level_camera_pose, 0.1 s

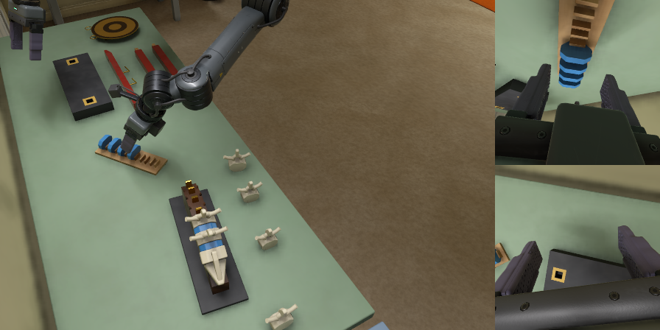R -606 599 1012, -22 91 -35, -76 7 65, 94. L -287 721 789, -46 87 20, -42 -1 -91, 64. Base. Camera 809, 0 72 69, 100 0 0
R349650503478591465424507565094 L428680447454587520458499409064 B500500500

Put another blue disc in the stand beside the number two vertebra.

L428684449454587521459500409064
